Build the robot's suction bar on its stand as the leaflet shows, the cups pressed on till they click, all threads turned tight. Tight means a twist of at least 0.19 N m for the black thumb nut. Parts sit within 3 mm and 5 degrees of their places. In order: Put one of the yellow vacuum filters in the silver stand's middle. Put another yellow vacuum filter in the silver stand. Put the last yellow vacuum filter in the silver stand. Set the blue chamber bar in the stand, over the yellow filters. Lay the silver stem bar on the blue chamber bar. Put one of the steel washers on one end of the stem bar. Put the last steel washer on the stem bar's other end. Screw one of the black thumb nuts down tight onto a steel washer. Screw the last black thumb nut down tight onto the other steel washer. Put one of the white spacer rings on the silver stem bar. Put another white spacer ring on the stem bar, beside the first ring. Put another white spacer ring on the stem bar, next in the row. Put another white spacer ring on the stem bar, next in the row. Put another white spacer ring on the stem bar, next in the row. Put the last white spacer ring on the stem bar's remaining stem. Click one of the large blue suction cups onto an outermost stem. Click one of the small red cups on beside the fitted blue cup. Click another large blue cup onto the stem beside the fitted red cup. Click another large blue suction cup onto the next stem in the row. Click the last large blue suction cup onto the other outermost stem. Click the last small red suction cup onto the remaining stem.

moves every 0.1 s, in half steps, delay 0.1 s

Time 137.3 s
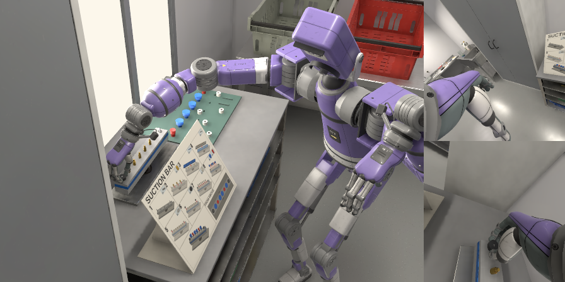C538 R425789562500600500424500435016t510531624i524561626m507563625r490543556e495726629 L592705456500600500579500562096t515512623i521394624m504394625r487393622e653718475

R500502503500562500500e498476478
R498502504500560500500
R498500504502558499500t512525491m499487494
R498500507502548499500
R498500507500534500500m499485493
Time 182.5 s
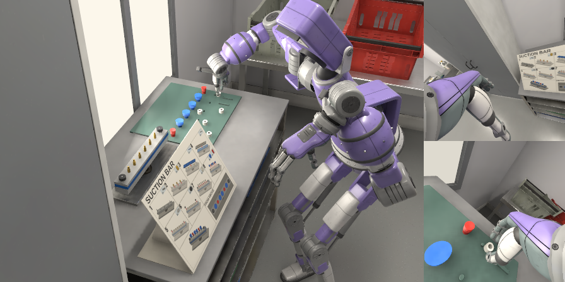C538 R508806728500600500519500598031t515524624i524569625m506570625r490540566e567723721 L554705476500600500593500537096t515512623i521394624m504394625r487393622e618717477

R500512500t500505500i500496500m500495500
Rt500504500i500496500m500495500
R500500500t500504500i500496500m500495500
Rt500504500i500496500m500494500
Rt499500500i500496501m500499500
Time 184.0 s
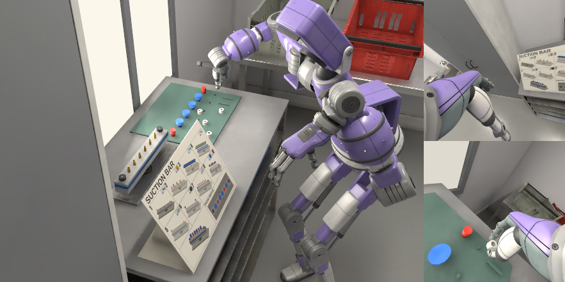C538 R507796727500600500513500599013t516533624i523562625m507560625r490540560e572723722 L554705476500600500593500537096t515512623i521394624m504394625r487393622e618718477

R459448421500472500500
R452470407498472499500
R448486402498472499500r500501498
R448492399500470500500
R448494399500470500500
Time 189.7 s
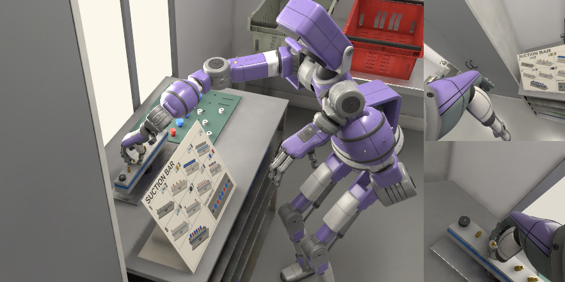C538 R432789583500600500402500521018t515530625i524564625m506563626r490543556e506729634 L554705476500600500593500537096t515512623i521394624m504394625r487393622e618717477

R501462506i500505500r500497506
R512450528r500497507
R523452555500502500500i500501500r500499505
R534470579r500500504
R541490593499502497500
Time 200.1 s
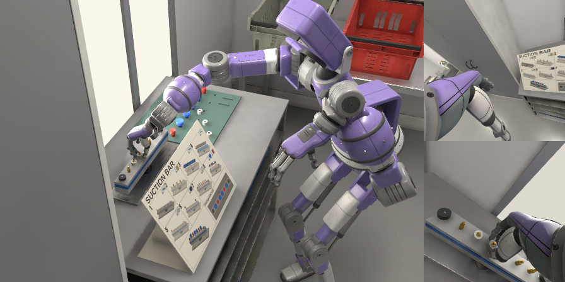C538 R436789593500600500406500534015t515531624i524563625m506561625r490543556e505728644 L554705476500600500593500537096t515512623i521394624m504394625r487393622e618717477

R500482500t500495500i500506500m500507500r500499502
R504464505t500493500i500506500m500508500r500499505e498476511
R519452522r500499505e499468538
R535454545r500499506e503470570
R547472566r500499505e510480592
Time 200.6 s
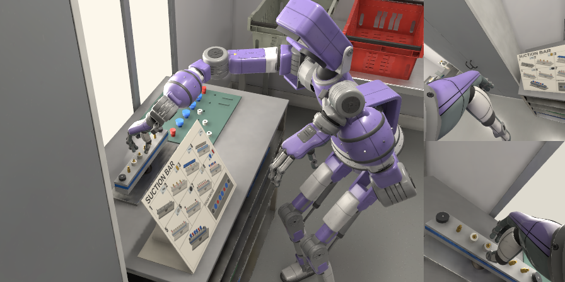C538 R438783594499600500406499534030t515525624i524570625m506569625r490542560e505724647 L554705476500600500593500537096t515512623i521394624m504394625r487393622e618717477

R557494580499498497500r500499504e518490602
R562504583e525496602
R564508584e533500600
R564510587r500500501e540502597
R562510583e544502588
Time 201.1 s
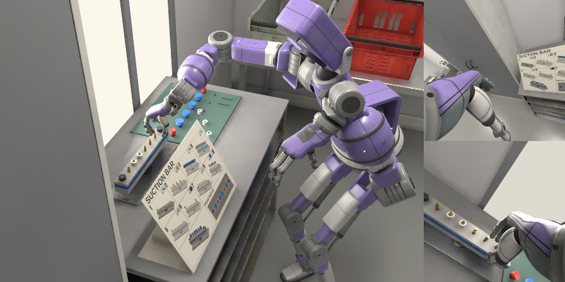C538 R453780615499600500406499533032t515524624i524570625m506570625r490540565e511721674 L554705476500600500593500537096t515512623i521394624m504394625r487393622e618718477

R564512587501498498500e553504589
R564510584e560504587
R564510584e566504584
R564508584e572504578
R562508583e579506573
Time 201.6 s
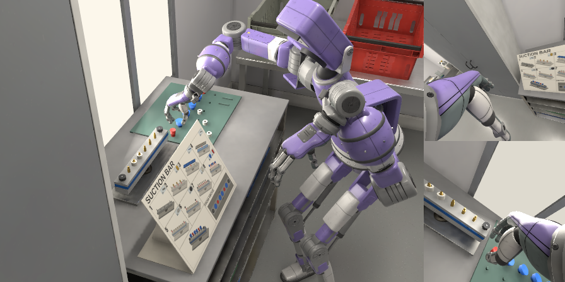C538 R469782637499600500405499532032t515523624i524570625m506570625r490540566e525722697 L554705476500600500593500538096t515512623i521394624m504394625r487393622e618717477

R562510586e589504572
R562510586501498498500
R564510584
R561520580
R554532573
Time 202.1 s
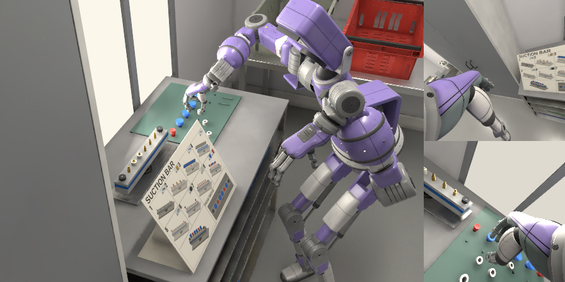C538 R486785660500600500405500531032t515523624i524570625m506570625r490540566e550723715 L554705476500600500593500537096t515512623i521394624m504394625r487393622e618718477

R541552554
R525564534e533504508
R510554517
R504536505
R502522501
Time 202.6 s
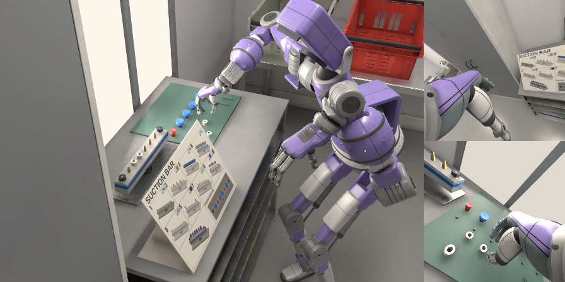C538 R496797673500600500405500531032t515523624i524570625m506570625r490540566e564723720 L554705476500600500593500537096t515512623i521394624m504394625r487393622e618718477

R500512500
hold
hold
hold
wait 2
R494512498
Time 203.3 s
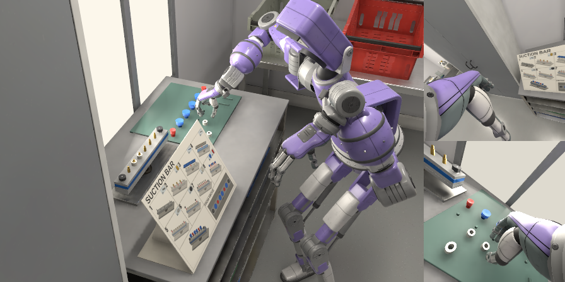C538 R496800673500600500405500531032t515523624i524570625m506570625r490540566e563723720 L554705476500600500593500537096t515512623i521394624m504394625r487393622e618718477

R488522497
R488530497
R494530498t500503500i500498500m500497500
R498528499t500505500i500496500m500495500
R500522500t500505500i500496500m500495500
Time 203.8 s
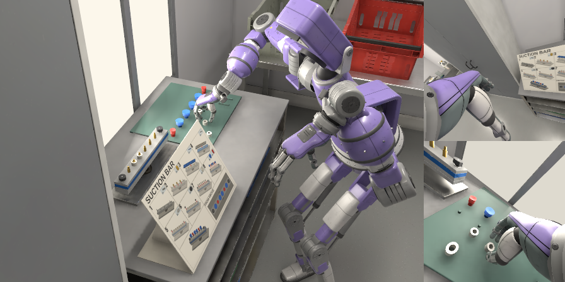C538 R494807672500600500405500531029t515525624i524569625m506568625r490540566e558724718 L554705476500600500593500537096t515512623i521394624m504394625r487393622e618718477

R500512500t500505500i500496500m500495500
Rt500504500i500496500m500495500
Rt500504500i500495500m500495500
R500500500t500504500i500495500m500494500
Rt500502500i499495500m500494500
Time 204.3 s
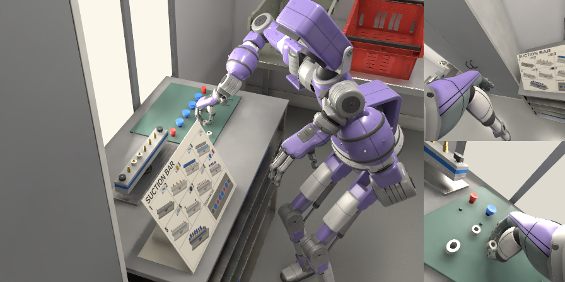C538 R494809672500600500405500531015t515531625i524563625m506561626r490540566e556724718 L554705476500600500593500537096t515512623i521394624m504394625r487393622e618718477

Rt500502499i499499500m500499499
Rt501507498i499498499m500498498r500500499
Rt501512496i499497498m500497497r500500497
R500498500t501512496i499495498m500495497
R500480500r500500497
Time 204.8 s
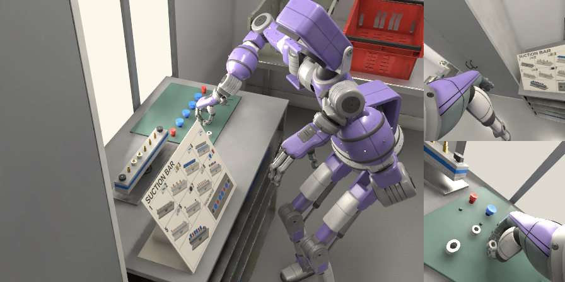C538 R494809672500600500405500531013t515533624i524562625m507559625r490540564e556724718 L554705476500600500593500537096t515512623i521394624m504394625r487393622e618718477

R498458499t500510497i499494498m499494498r500500497
R497434498
R491416492r500500497
R479412474
R464418454m500495498r500501497
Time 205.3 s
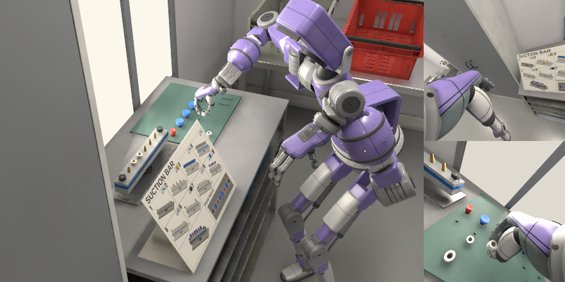C538 R492793671500600500405500532012t515533624i524562625m506559625r490541560e561723720 L554705476500600500593500537096t515512623i521394624m504394625r487393622e618718477

R450442435
R439464422500502500500
R435480414r500501498
R433488413e399492436
R433490413
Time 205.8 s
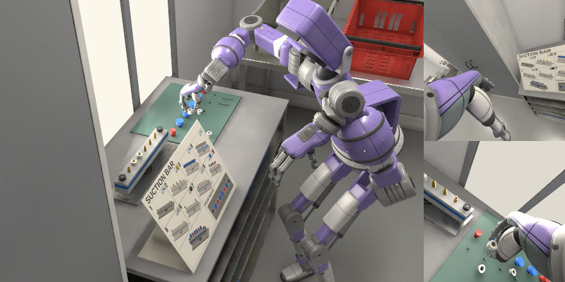C538 R478782651500600500405500532012t515533624i524562625m506559625r490542557e542723711 L554705476500600500593500538096t515512623i521394624m504394625r487393622e618718477

R434488416
R435490415500502500500
R433490413e430492414
R433490413e438490410
R432490415e447494408
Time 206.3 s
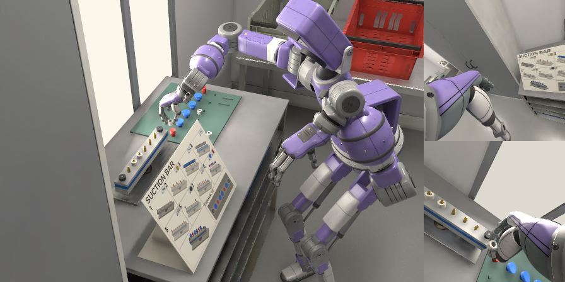C538 R460779629501600500406501533012t515533624i524562625m506559625r490542556e519720690 L554705476500600500593500538096t515512623i521394624m504394625r487393622e618717477

R435490415499502502500e455500409
R435492415e460502403
R439498422e469502407
R446504434e478506415
R466514458e488512443
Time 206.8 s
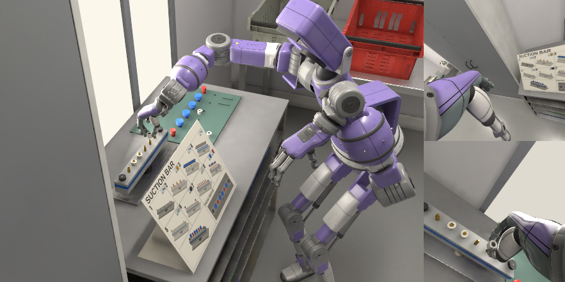C538 R443777606501600500406501534012t515533624i524562625m506559625r490542556e507720664 L554705476500600500593500537096t515512623i521394624m504394625r487393622e618718477

R487520484e497508479
R495520497e501506496
R497512501e499504497
R500508500e500506500
hold
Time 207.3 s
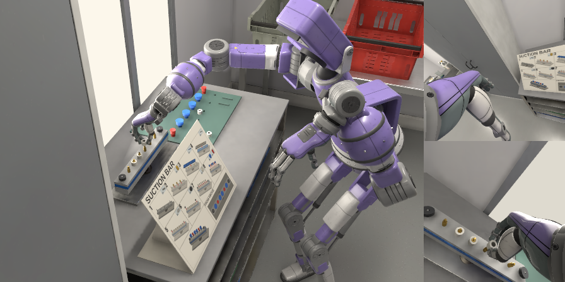C538 R439781602500600500406500534012t515533624i524562625m506559625r490542556e506722656 L554705476500600500593500538096t515512623i521394624m504394625r487393622e618717477

hold
hold
hold
R499508502
R499516502
R499522502
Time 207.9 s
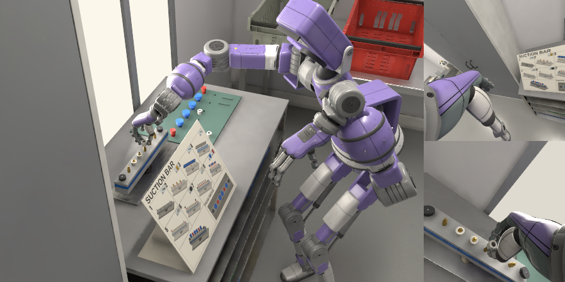C538 R439783602500600500406500534012t515533624i524562625m506559625r490542556e506722656 L554705476500600500593500538096t515512623i521394624m504394625r487393622e618717477

R500524500
R500524500
R500522500
R500512500
R500506500
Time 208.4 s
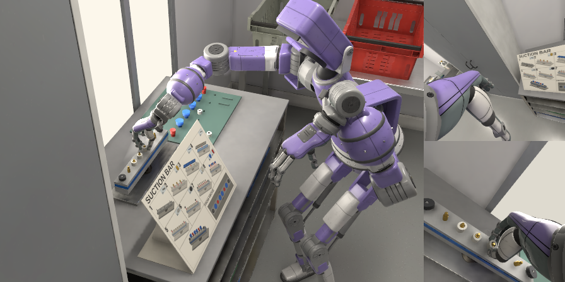C538 R439788602500600500406500534012t515533624i524562625m506559625r490542556e506726655 L554705476500600500593500537096t515512623i521394624m504394625r487393622e618717477

hold
Rt499510498r500501500
Rt499507498i500496499m500496498
Rt500503500i500499500m500499500r499500500
R500502500t501500500i500501500m500501500r500499500
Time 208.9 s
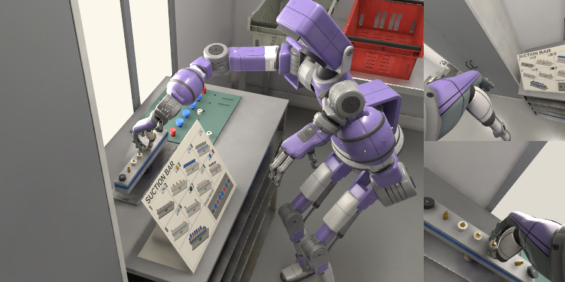C538 R439789602500600500406500534013t514533624i524561625m506559625r490543556e506726655 L554705476500600500593500537096t515512623i521394624m504394625r487393622e618717477

Rt501499500i500502500m500501500
Rt501498500i500502500m500502500
Rt500498499i500503500m500502500
R500498500t500495500i500505500m500507500r500500502
R500480500t500494500i500506500m500509500r500499505
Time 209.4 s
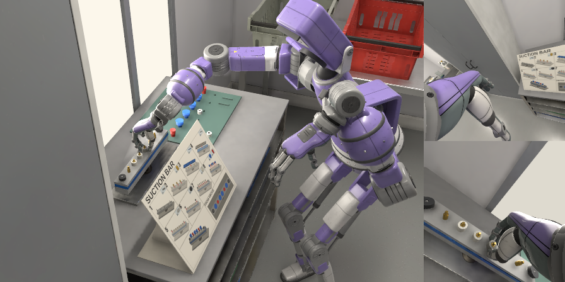C538 R439789602500600500406500534019t515530624i524565625m506562625r490542556e506726655 L554705476500600500593500537096t515512623i521394624m504394625r487393622e618717477

R503462507500498500500t500495500r500499505
R514452529500494500500t500497500r500499506
R529454554500490500500t500498500r500499505e516470576
R540472576500488500500r500499504e525480595
R548494586500488500500e539492606
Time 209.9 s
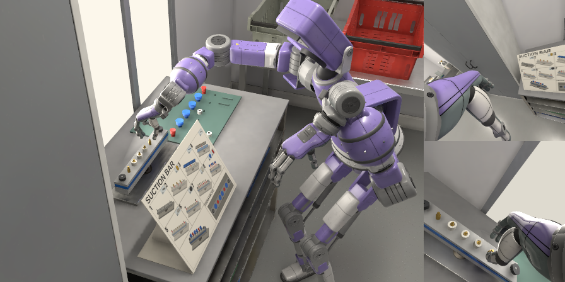C538 R443779610500600500404500529031t515524624i524570625m506570626r490540564e507721664 L554705476500600500593500537096t515512623i521394624m504394625r487393622e618717477

R551506593498488499500r500500501e546498604
R553510596499488497500
R555510598499488497500
R553506596501486498500
R551510595501486498500
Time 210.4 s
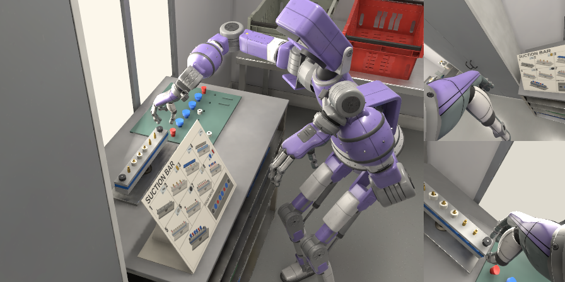C538 R457780635500600500402500518032t515523624i524570625m506570626r490540566e521721692 L554705476500600500593500537096t515512623i521394624m504394625r487393622e618718477

R550510594500488500500
R551510593500488500500
R552508594501488498500
R551508595499488497500
R551508593498488499500
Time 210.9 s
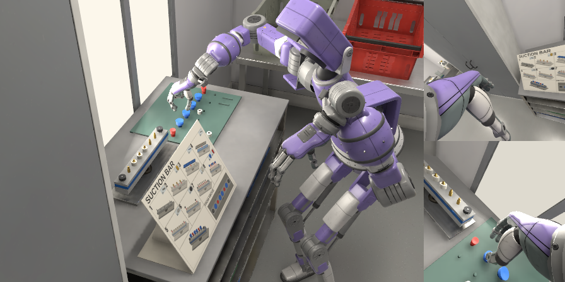C538 R471783661500600500400500506032t515523624i524570625m506570626r490540566e545723713 L554705476500600500593500537096t515512623i521394624m504394625r487393622e618718477

R551508595500488500500
R551510593500488500500e601502530
R551520593500488500500e597504520
R546530585500488500500e581500512
R534552564501492498500e547498505
